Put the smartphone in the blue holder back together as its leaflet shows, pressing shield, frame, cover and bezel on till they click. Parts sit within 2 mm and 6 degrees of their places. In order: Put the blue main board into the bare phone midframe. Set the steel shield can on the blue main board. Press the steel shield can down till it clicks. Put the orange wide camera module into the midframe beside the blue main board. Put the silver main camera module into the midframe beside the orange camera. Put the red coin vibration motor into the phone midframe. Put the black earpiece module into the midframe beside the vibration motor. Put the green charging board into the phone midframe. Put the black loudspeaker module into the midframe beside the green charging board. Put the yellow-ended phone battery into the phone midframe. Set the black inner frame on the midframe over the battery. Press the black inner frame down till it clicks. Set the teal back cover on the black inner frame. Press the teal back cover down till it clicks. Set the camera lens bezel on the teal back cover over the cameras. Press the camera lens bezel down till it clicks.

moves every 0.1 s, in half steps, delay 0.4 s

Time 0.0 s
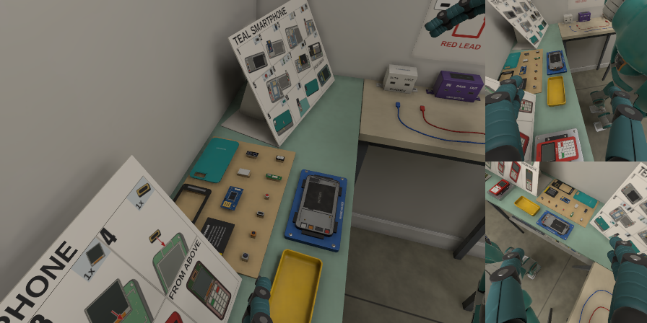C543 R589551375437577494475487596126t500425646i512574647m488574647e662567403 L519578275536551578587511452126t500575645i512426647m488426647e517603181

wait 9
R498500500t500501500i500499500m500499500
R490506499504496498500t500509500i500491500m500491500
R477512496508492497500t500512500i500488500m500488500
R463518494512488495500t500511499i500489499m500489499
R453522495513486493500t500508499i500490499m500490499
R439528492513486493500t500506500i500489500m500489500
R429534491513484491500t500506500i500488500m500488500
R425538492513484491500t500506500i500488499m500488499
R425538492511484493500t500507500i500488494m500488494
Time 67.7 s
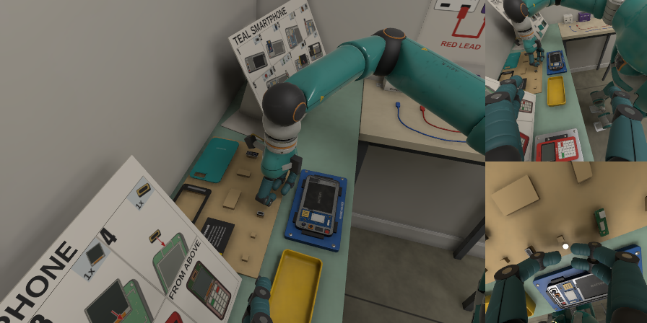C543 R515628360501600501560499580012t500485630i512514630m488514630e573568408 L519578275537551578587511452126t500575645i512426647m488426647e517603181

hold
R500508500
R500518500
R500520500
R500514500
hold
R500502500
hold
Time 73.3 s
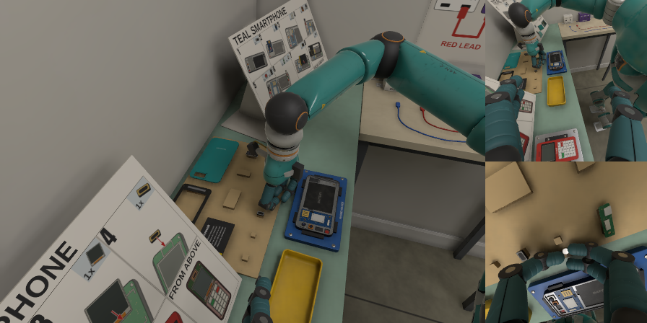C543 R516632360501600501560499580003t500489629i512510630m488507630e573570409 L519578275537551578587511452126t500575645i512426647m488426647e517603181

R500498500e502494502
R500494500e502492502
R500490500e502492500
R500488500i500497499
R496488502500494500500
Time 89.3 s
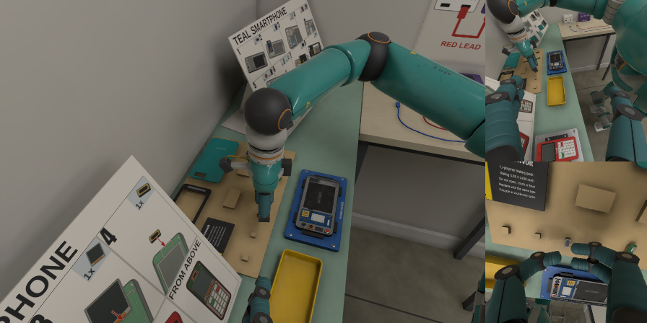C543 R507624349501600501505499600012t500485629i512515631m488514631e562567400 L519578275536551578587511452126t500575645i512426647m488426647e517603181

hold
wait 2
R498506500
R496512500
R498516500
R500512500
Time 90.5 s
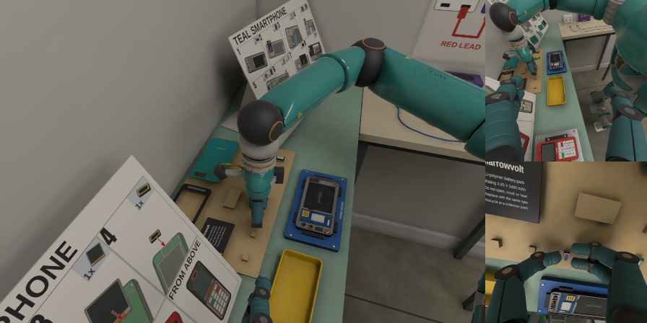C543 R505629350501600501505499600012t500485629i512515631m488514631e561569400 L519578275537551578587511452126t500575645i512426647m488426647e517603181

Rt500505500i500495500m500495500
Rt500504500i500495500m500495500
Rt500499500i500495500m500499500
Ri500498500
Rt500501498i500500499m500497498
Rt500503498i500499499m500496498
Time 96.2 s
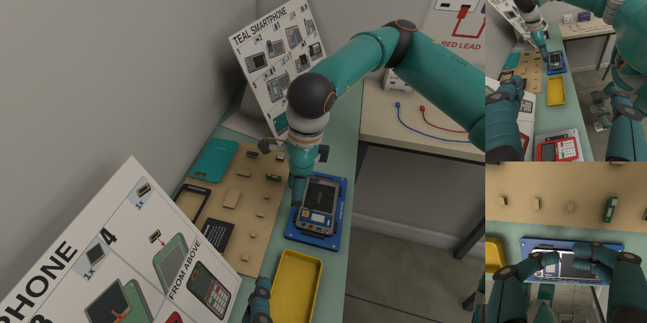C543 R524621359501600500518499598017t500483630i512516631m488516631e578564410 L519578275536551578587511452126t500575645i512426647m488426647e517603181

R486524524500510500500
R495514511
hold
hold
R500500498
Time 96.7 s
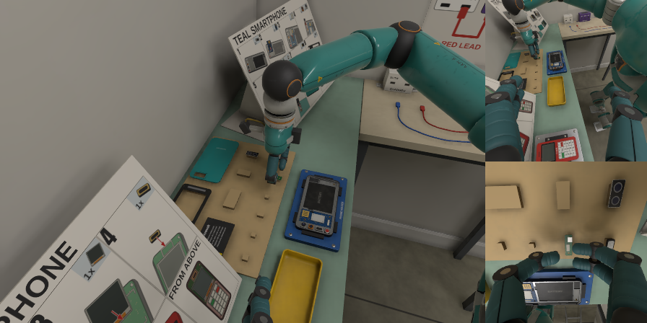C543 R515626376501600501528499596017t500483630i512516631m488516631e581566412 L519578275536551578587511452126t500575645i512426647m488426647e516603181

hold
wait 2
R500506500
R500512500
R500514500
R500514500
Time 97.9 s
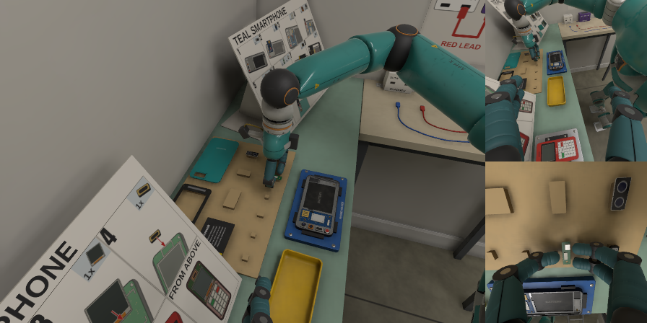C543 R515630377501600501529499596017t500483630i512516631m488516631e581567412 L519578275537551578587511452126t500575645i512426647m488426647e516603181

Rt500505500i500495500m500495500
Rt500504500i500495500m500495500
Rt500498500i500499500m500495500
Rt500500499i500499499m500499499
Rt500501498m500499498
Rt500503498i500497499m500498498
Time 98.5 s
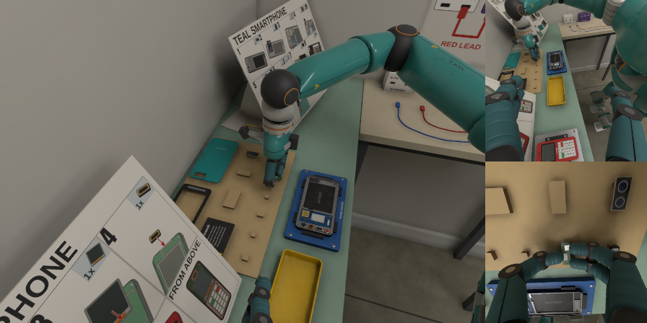C543 R515630377501600501529499596007t500488630i512512631m488512631e581567412 L519578275537551578587511452126t500575645i512426647m488426647e516603181

hold
Rt500502499
Ri500498499
hold
hold
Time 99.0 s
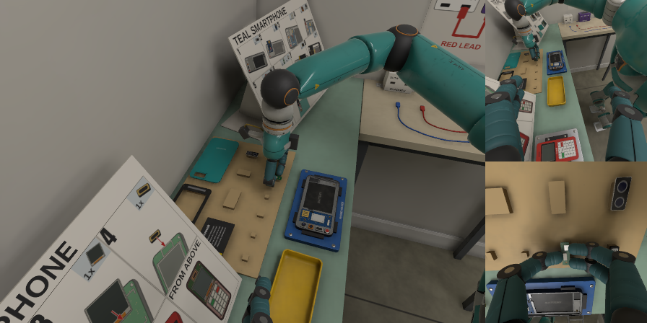C543 R515630377501600501529499596006t500487629i512511631m488511631e581567412 L519578275537551578587511452126t500575645i512426647m488426647e516603181

R500494500
R502484500
R516470496
R537462492500502500500
R569466489
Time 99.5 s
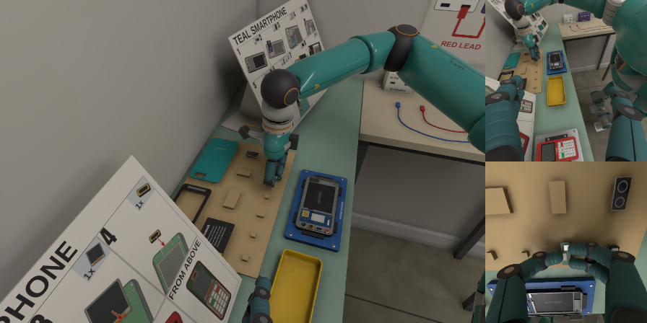C543 R515630377501600501529499596006t500487630i512511631m488510631e581567412 L519578275536551578587511452126t500575645i512426647m488426647e516603181

R595478484
R605494481
R597508482
R571520487500500498500
R544524493
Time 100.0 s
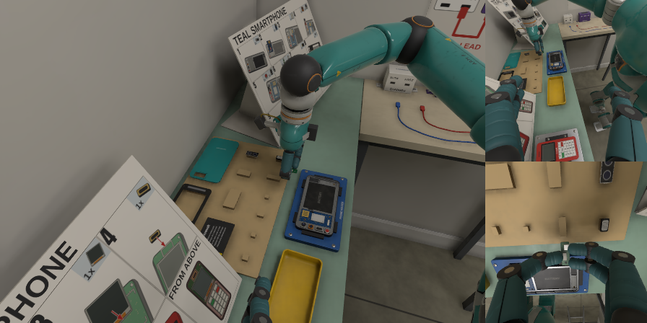C543 R526622375500600501530499595006t500487630i512511630m488510631e587564414 L519578275537551578587511452126t500575645i512426647m488426647e516603181

R518516498
hold
R500500500
hold
hold
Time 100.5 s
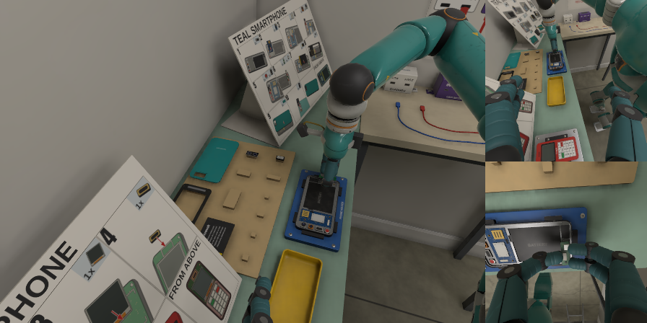C543 R545625371500600501530499595006t500487630i512511630m488510631e604561418 L519578275537551578587511452126t500575645i512426647m488426647e516603181

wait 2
R500504500
R502510500
R502514500
R500512502t500503498m500499500
R500508502
Rt500502499
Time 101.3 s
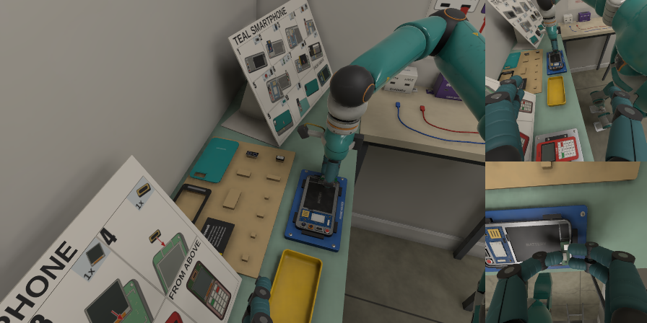C543 R546626371501600500530499595006t500487630i512511630m488510631e604561418 L519578275536551578587511452126t500575645i512426647m488426647e516603181

Rt500501500i500499500m500499500
Rt500499500i500501500m500501500
Rt500497500i500502500m500502500
Rt500496500i500503500m500503500
Rt500498500i500503500m500503500
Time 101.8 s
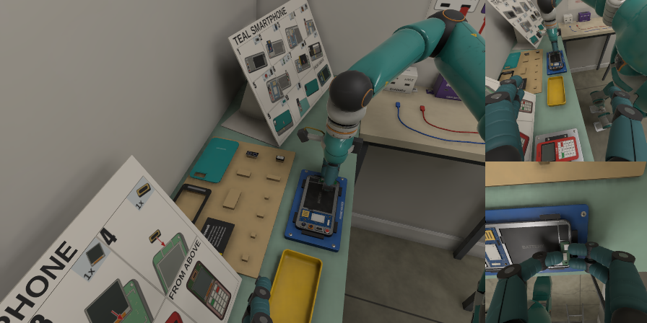C543 R546628372501600500530499595006t500487630i512511631m488511631e604562418 L519578275536551578587511452126t500575645i512426647m488426647e516603181

hold
hold
hold
R500500502
R503500506
hold
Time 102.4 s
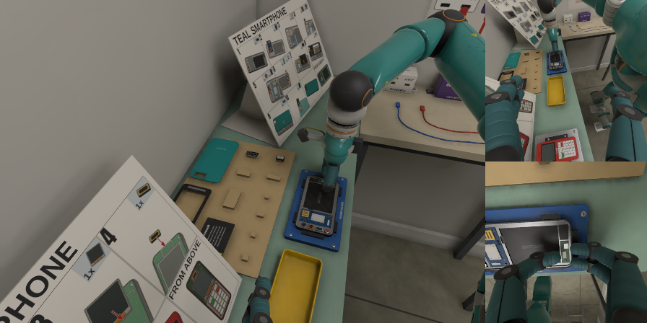C543 R546628372501600500530499595013t500484630i512514631m488514631e604562418 L519578275536551578587511452126t500575645i512426647m488426647e516603181

hold
hold
hold
R502500498
hold
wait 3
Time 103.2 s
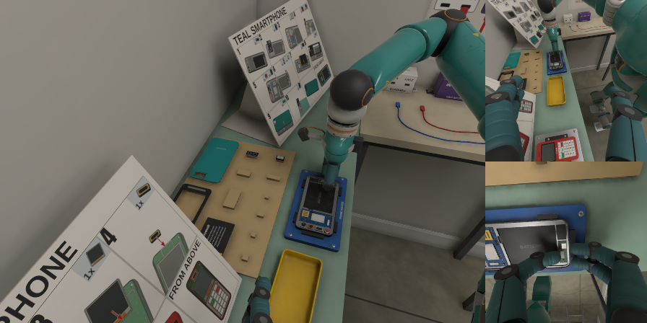C543 R546628372501600500530499595013t500484630i512514631m488514631e605562418 L519578275537551578587511452126t500575645i512426647m488426647e516603181

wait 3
R500494500
R498486502t500497500i500504500m500504500
R493482509500510500500t500494500i500506500m500506500e502488498
R484480516500524500500
R474480521500540500500m500503499
R468482525500550500500
R461484532500554500500
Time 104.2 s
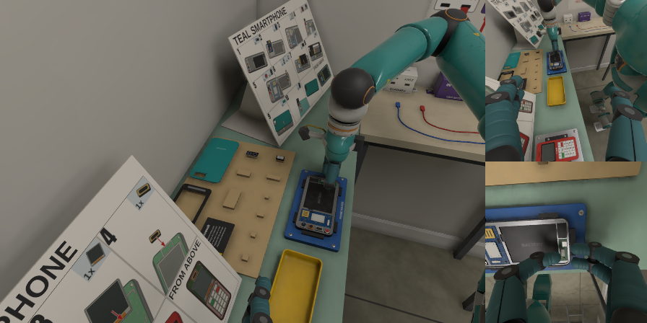C543 R546627372501600500530499595014t500484630i512515631m488515631e605562418 L519578275537551578587511452126t500575645i512426647m488426647e516603181

R458488537500554500500
R458494537500554500500
R458498539502554502500
R458502537502554502500
R458506537500554500500
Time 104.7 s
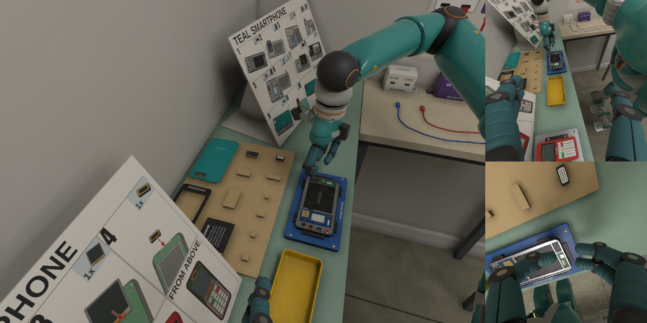C543 R539622379501600500563499578024t500478630i512520631m488520630e603560417 L519578275537551578587511452126t500575645i512426647m488426647e517603181

R459510534500554500500e475500495
R465512530502554500500
R472514521502554502500
R482518516500552502500
R489516511500544502500
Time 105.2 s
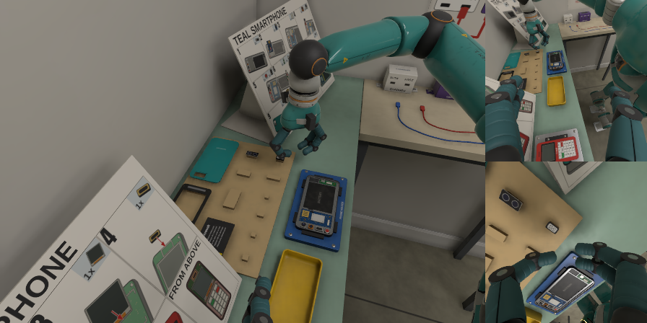C543 R527621389501600500593499536025t500478630i512520631m488520630e597563417 L519578275536551578587511452126t500575645i512426647m488426647e517603181

R494512505500532500500
R498506500500516500500
R500502500
hold
hold
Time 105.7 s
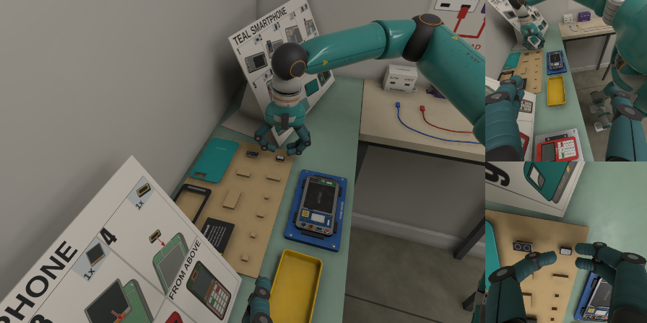C543 R520625394500600501599500489025t500478630i512520631m488520630e592564416 L519578275536551578587511452126t500575645i512426647m488426647e517603181

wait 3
R502506500
R502512498
R502514498
R500512498
R500508500
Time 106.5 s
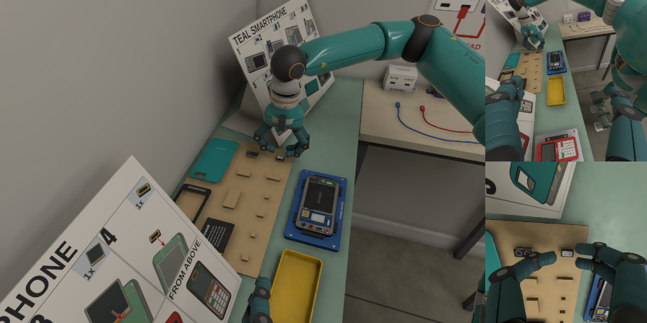C543 R520626395500600501598500482025t500478630i512520631m488520630e592564416 L519578275537551578587511452126t500575645i512426647m488426647e517603181

hold
hold
Rt500506500i500496500m500496500
Rt500507500i500495500m500495500
Ri500495500
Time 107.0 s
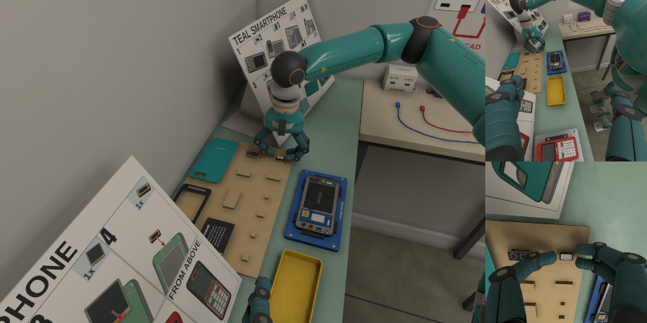C543 R521629394500600501598500482025t500478630i512520631m488520630e592565416 L519578275537551578587511452126t500575645i512426647m488426647e517603181

Rt500504500i500495500m500495500
Rt500498500i500499500m500499500
Rt500500498i500499499m500498499
hold
Rt500503498i500498499m500497499
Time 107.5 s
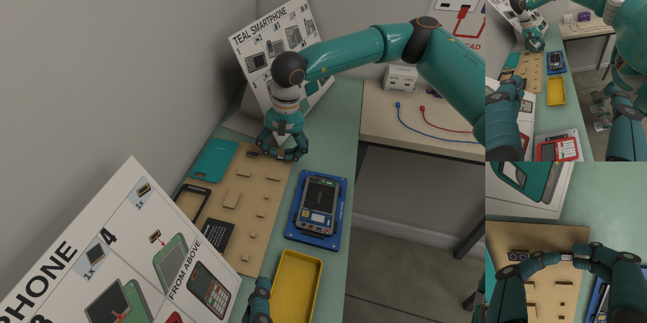C543 R521629394500600501598500482015t500484630i512515631m488516631e592565416 L519578275537551578587511452126t500575645i512426647m488426647e517603181

Rt500503499
hold
hold
R500492500
R502484498
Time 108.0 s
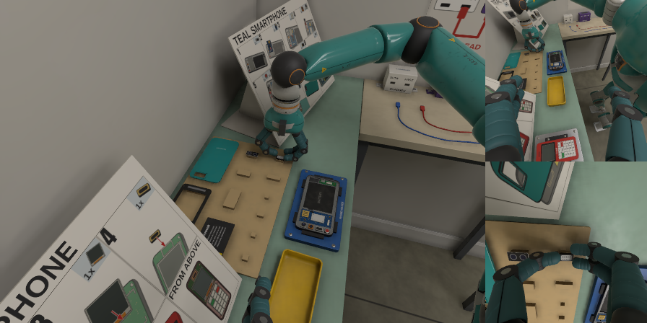C543 R521629394500600501598500482014t500484629i512513630m488516631e592565416 L519578275537551578587511452126t500575645i512426647m488426647e517603181

R509472491
R520464480
R540468458500502500500
R558480438
R565496433500502498500
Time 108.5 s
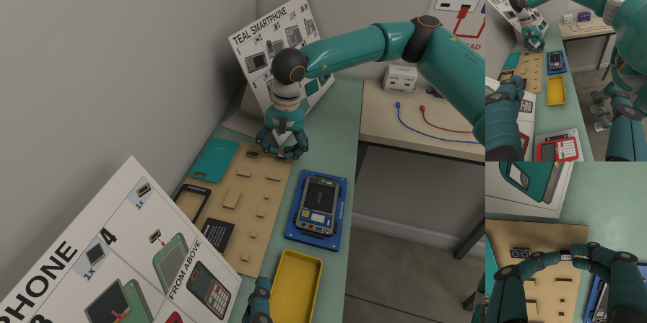C543 R521627394500600501598500482013t500484629i512512630m488516631e593564416 L519578275537551578587511452126t500575645i512426647m488426647e517603181

R560510437500502498500
R542520455
R524524475498502500500t500502500m500495498
R509518491
R502506498
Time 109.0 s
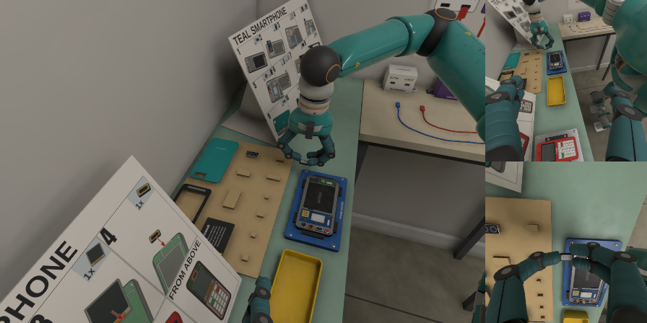C543 R534622380500600501598500480013t500484629i512512630m488516631e599561417 L519578275537551578587511452126t500575645i512426647m488426647e517603181

R500500500500500498500
hold
hold
hold
hold
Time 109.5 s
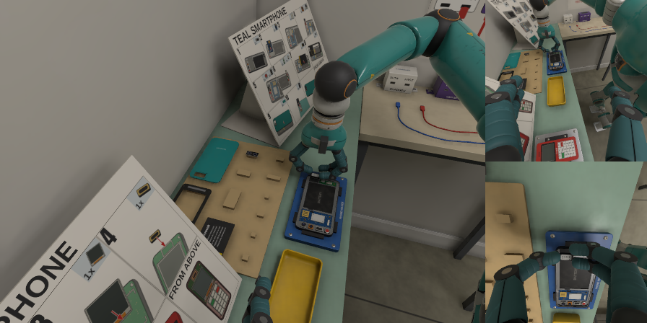C543 R539626375500600500598500479013t500484630i512512630m488515631e601562417 L519578275537551578587511452126t500575645i512426647m488426647e517603181

R498504498
R498508498500498500500
R500512498
R500512500500498502500
R500508500
Rm500497499
Rt500501500m500499500
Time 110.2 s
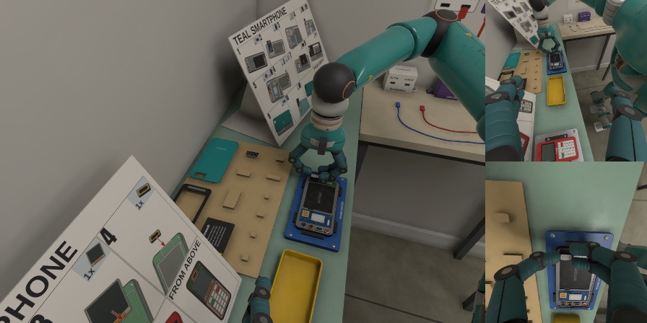C543 R539626375501600500598499480013t500484630i512512630m488515631e600562417 L519578275536551578587511452126t500575645i512426647m488426647e517603181

Rt500499500i500501500m500501500
Rt500497500i500503500m500502500
Rt500496500i500504500m500503500
Rt500498500i500504501
Rt500499499m500501499
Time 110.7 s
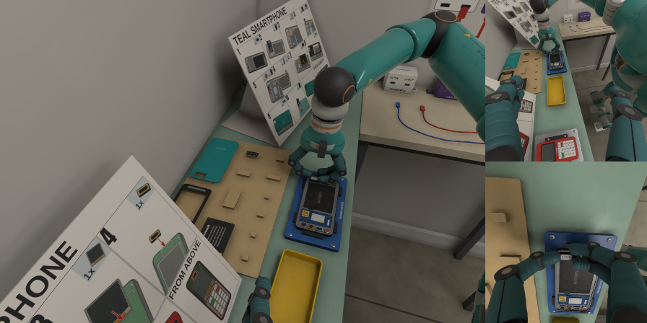C543 R539628375500600500598500481013t500484630i512512630m488515631e600562417 L519578275536551578587511452126t500575645i512426647m488426647e517603181

Rt500500499
Ri500501500
Ri500501500
hold
hold
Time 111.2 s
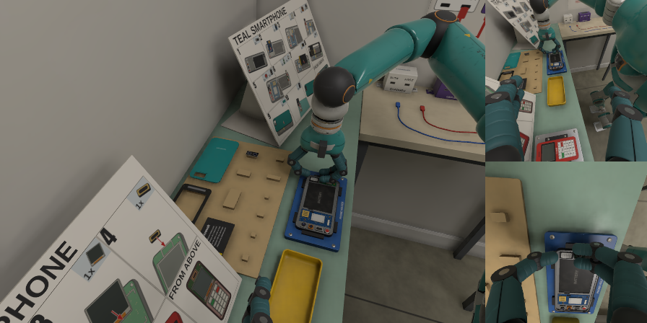C543 R539628375500600500598500481020t500481629i512517630m488518630e600562417 L519578275537551578587511452126t500575645i512426647m488426647e517603181

R498490498
R491478493t500496500i500505500m500504500e489488495
R461472472500502500500t500488500i500513500m500513500
R431474453t500484505i500520509m500520509
R418480442500504498500t500484510i500514509m500514509
R415486441t500488510i500510508m500509508
R417488440498504500500t500494506i500505504m500505504
R418492442498504502500
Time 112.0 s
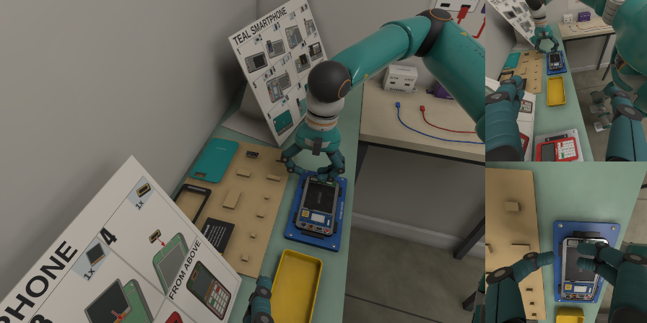C543 R533623371500600501598500480035t500473630i512525631m488525631e596561416 L519578275536551578587511452126t500575645i512426647m488426647e517603181

R418496442500504502500
R418500442500504502500e421498438
R417502440500504502500
R418504442500504502500
R424512446500504500500
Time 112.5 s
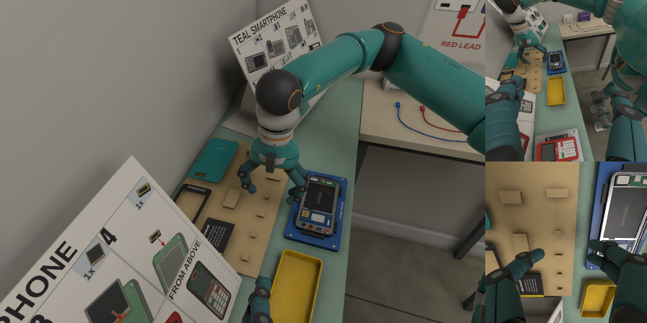C543 R510620355501600500597499476064t500459641i512540642m488540641e569564405 L519578275536551578587511452126t500575645i512426647m488426647e517603181

R433516453500504502500
R452520467500504502500
R472520481500504502500
R487512493
hold
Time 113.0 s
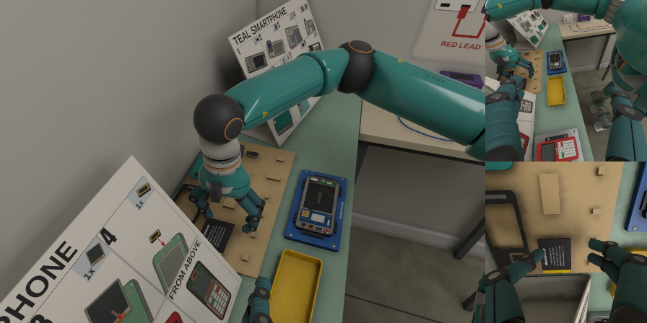C543 R488622339501600501596499473064t500459641i512540642m488540642e549565386 L519578275537551578587511452126t500575645i512426647m488426647e517603181

hold
hold
hold
hold
hold
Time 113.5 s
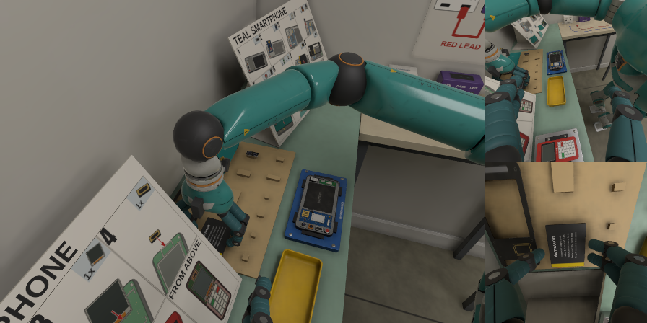C543 R483625335500600501596500471064t500459641i512540642m488540642e544567379 L519578275536551578587511452126t500575645i512426647m488426647e517603181

R502510500
R502518500
R500518502
R500514500
R500508500
hold
Rt500502497i500496494m500496494
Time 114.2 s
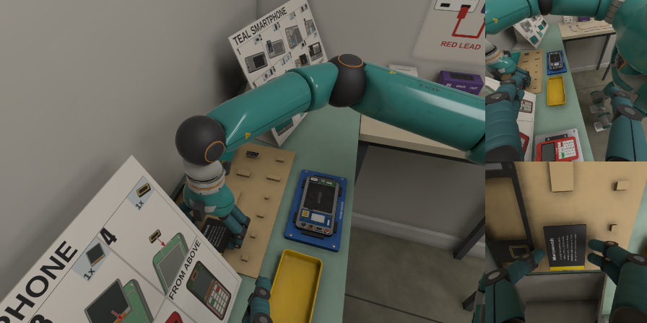C543 R483627335500600501596500471064t500459641i512540642m488540642e544568379 L519578275536551578587511452126t500575645i512426647m488426647e517603181

Rt500504493i500495493m500495493
Rt500504494i500496493m500496493
Rt500502498i500495494m500496494
Rt500498505i500500501m500500501
Rt500501505i500499502m500499502
Rt500502503i500499502m500499502
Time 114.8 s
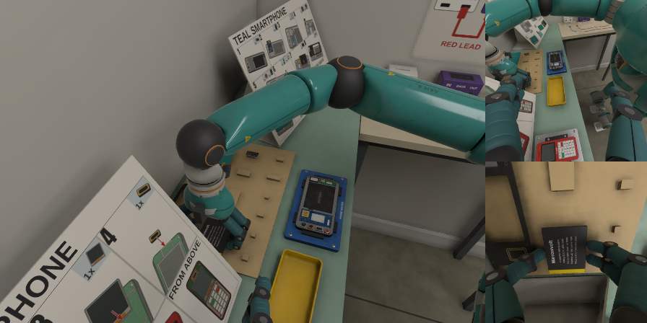C543 R483629336500600501596500471058t500461638i512536637m488536637e544569380 L519578275537551578587511452126t500575645i512426647m488426647e517603181

Rt500504499i500496498m500496498
Rt500505496
Rm500497497
Rt500505497i500497498m500497498
Rt500505498i500496498m500496498
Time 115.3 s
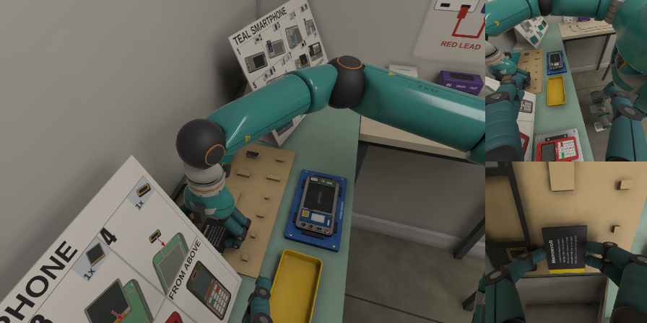C543 R483628335500600501596500471055t500462639i512534635m488534635e544569380 L519578275536551578587511452126t500575645i512426647m488426647e517603181

Rt500506498i500495497m500495497
R500498500
R500492500
R502482500
R515472506
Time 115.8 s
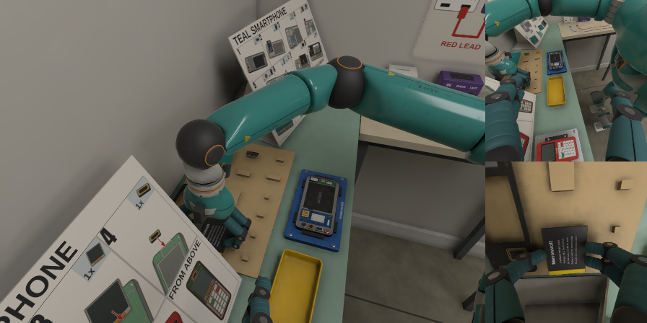C543 R483629336500600501596500471053t500463636i512533633m488533633e544569380 L519578275537551578587511452126t500575645i512426647m488426647e517603181

R530464513500500498500
R555464524
R578470536
R593480543
R597486542
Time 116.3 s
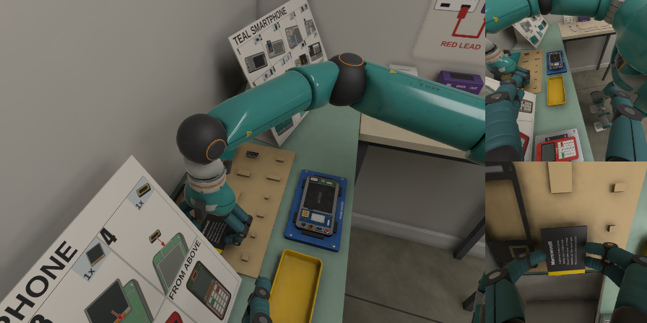C543 R484625336500600501596500471053t500463636i512533632m488533632e545568381 L519578275537551578587511452126t500575645i512426647m488426647e517603181

R597492542500500496500
R599498544
R599504544e584490556
R597508542e588490549
R591514541498500496500e585494539
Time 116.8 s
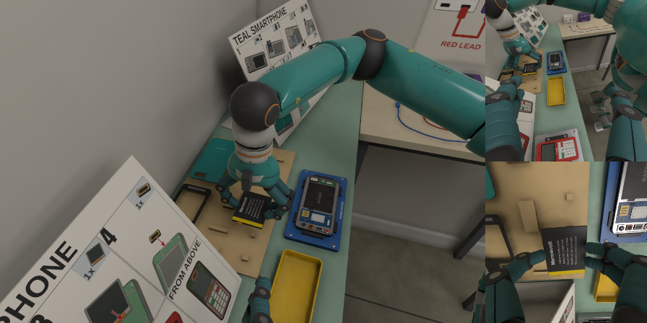C543 R505618345500600500596500471053t500463636i512533632m488533632e559563397 L519578275537551578587511452126t500575645i512426647m488426647e517603181

R580520536e580496532
R557524524500500496500
R532524515
R513516507
hold
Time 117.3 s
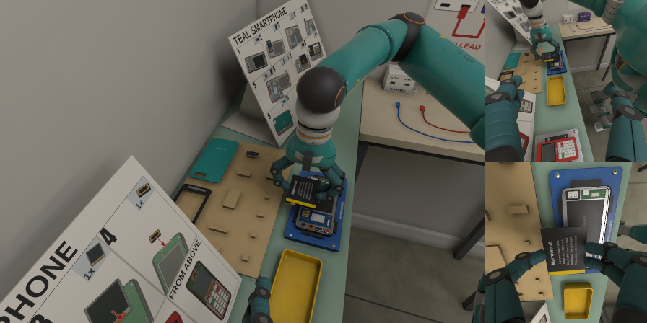C543 R531619357502600499596498471053t500463636i512533632m488533632e582561412 L519578275536551578587511452126t500575645i512426647m488426647e517603181

hold
hold
hold
hold
hold
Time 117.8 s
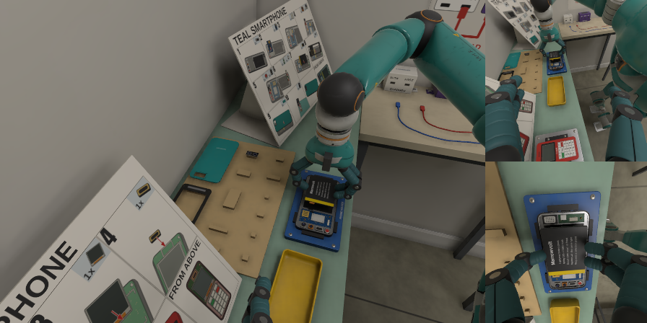C543 R540624361503600499596496471053t500463636i512533632m488533632e591561415 L519578275536551578587511452126t500575645i512426647m488426647e516603181

R498508500502502498500
R498516500502502496500
R498518500
R498514502i500494498m500494498
R500510502
Rt500504500i500495498m500495498
R502506500t500501500i500498499m500498499
R502502500t500499502i500501501m500501501
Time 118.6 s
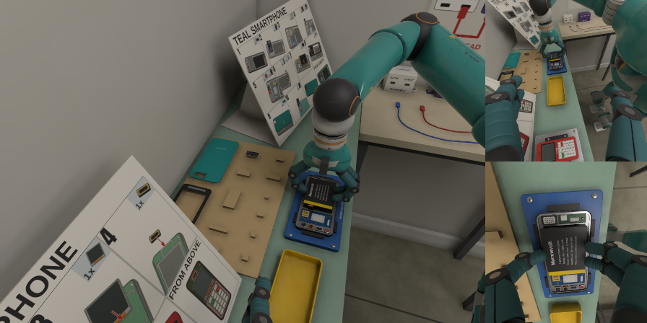C543 R539626361505600500595495470053t500463635i512533632m488533632e589562414 L519578275537551578587511452126t500575645i512426647m488426647e516603181

Rt500498503i500502503m500502503
Rt500498504i500502504m500502504
hold
hold
Rt500497502
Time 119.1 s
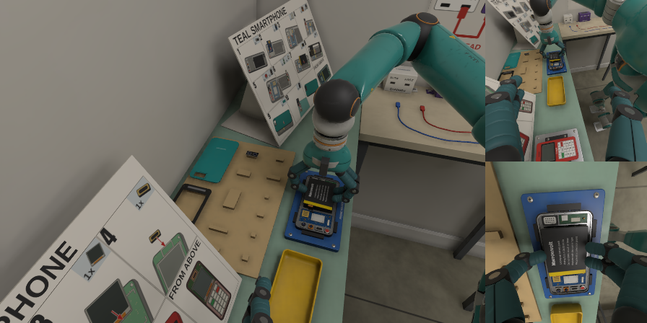C543 R539627361504600500595496470054t500463634i512534632m488534632e589562415 L519578275536551578587511452126t500575645i512426647m488426647e516603181

Rt500496502
Rt500495502
Rt500493502
Rt500492502
hold
R498506502
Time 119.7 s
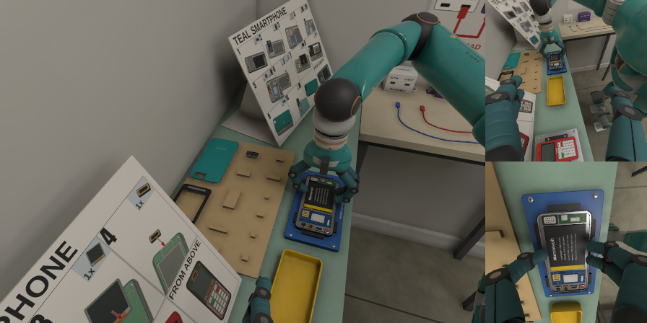C543 R539626361504600500595496470055t500464637i512536636m488536636e589562415 L519578275536551578587511452126t500575645i512426647m488426647e516603181

R488496499t500492502
R474484497t500498499i500496495m500496495
R447480490t500512492i500488495m500488495
R426480484500500500500i500488496m500488496
R412484481500500502500i500490499m500490499
R403488480t500504498i500488500m500488500
R401494478500498504500i500494500m500495500e427502455
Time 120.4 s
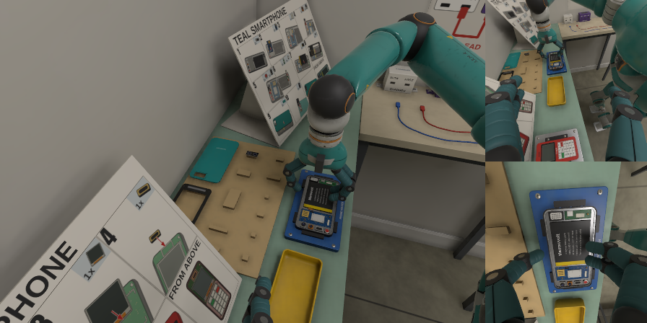C543 R535624360505600500595495470056t500460637i512533633m488533633e587562414 L519578275536551578587511452126t500575645i512426647m488426647e516603181

R401498478t500505500i500494499m500494499e431500451
R401502480t500506500
R399504480500500504500i500497500m500497500
R399508480t500504500m500498500
R403512478t500504500i500499500
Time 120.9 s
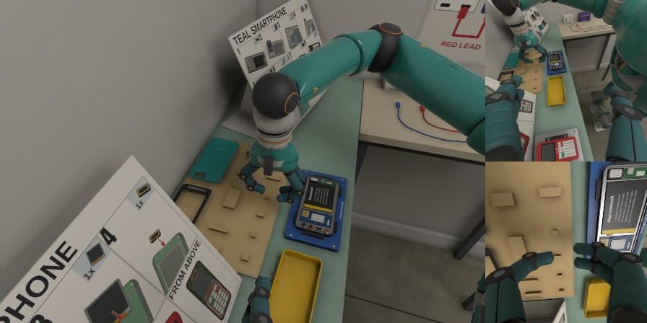C543 R510621355504600500595496470026t500475629i512518631m488518631e568564404 L519578275536551578587511452126t500575645i512426647m488426647e516603181

R409516479500500504500t500500499i500499499
R418520484t500503498i500496498m500496499
R443524490500500504500t500501500i500499500m500499500
R467522493501500506500t500504499i500498499m500497499
R486514497t500501501i500502501m500502501
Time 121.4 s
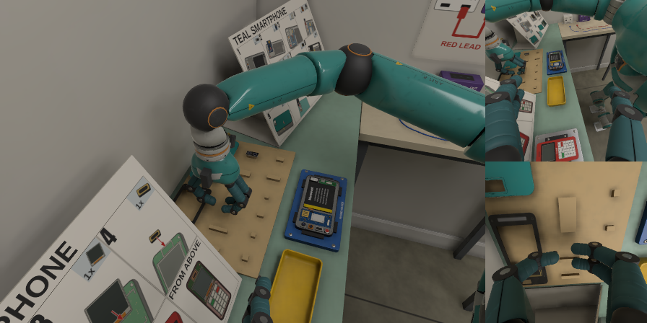C543 R483623349503600500596497470015t500482630i512515631m488515630e549567387 L519578275536551578587511452126t500575645i512426647m488426647e516603181

R496504500
hold
Rm500501500
hold
hold
